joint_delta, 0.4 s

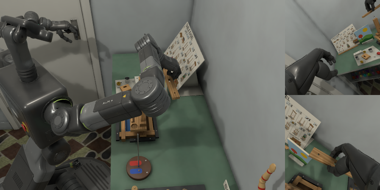R joints 135 45 -119 105 -100 84 -87, 514 -265 302, 4 1 -100, 80 -60 2, 27, tips 15 25 124, 23 67 125, 6 68 125, -10 42 56, -22 42 51. L joints 81 107 -58 136 97 -40 11, 366 311 312, 38 -18 -91, -82 38 -42, 22, tips 15 -28 124, 24 -66 125, 6 -65 125, -10 -40 66, -21 -39 60. Torso joints 276. Base. Camera -154 -791 1021, 49 51 -71, 72 -69 0

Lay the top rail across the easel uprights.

R547434547595607618667485t501519495i499492498m500491497r500499501l500500500 L500500500500500500500501t500500500i500500500m500500500r500500500l500500500 B500500500
